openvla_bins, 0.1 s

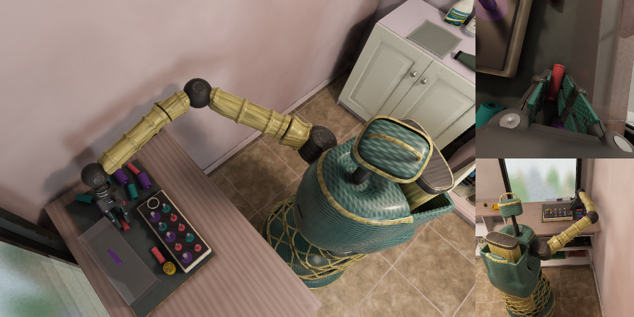R -459 236 1188, 16 77 61, -79 47 -39, 22. Base. Camera 1212, 3 -47 -88

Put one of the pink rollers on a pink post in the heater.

129 127 125 129 126 128 28 128 128 128
